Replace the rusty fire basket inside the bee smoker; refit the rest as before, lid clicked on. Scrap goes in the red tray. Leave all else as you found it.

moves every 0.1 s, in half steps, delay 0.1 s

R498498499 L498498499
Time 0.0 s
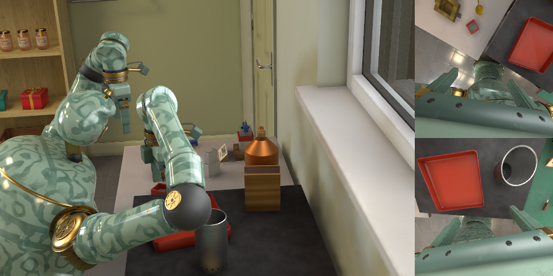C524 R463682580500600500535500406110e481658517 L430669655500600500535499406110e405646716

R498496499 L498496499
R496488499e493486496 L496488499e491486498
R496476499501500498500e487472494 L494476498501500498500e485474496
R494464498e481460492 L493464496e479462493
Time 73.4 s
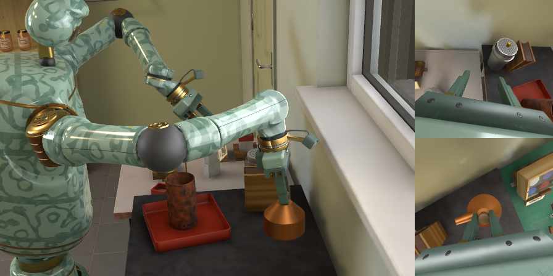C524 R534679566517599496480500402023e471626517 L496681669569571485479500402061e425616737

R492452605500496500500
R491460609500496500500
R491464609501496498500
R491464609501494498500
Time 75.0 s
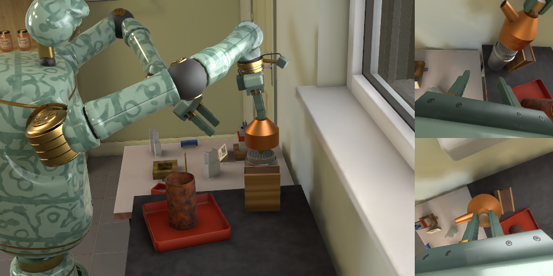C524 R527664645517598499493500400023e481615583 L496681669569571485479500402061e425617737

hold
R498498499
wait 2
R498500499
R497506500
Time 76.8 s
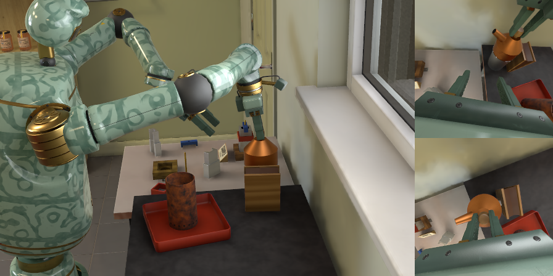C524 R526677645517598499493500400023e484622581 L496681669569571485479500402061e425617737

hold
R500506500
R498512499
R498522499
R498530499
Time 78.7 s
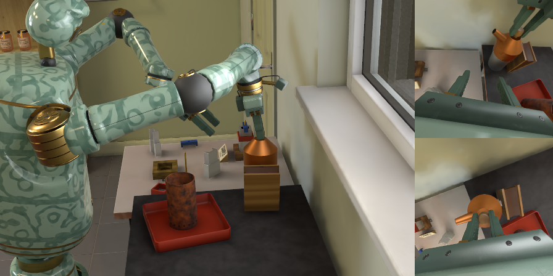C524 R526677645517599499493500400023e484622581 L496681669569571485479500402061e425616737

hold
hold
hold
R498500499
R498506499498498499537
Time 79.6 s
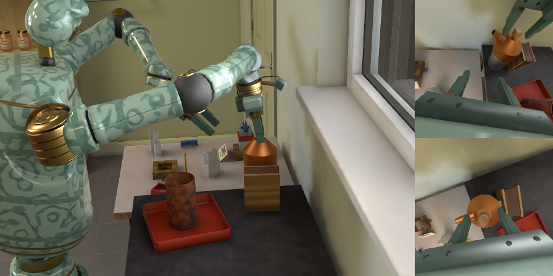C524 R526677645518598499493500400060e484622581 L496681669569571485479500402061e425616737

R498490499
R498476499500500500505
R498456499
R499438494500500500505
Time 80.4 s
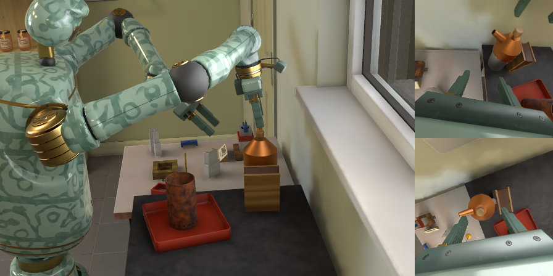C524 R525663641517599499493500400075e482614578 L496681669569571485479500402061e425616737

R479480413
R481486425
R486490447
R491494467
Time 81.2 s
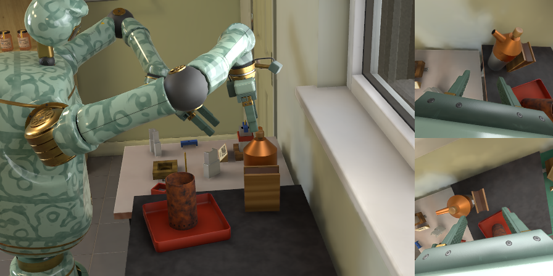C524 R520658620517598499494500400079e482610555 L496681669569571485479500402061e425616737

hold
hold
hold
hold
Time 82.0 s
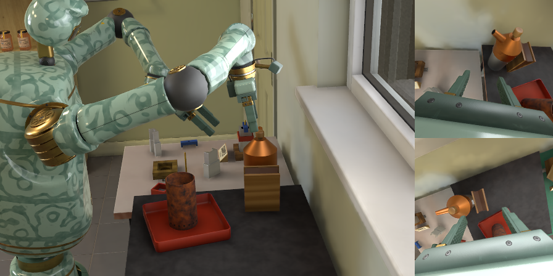C524 R520658620517598499493500400079e482610555 L496681669569571485479500402061e425616737

done
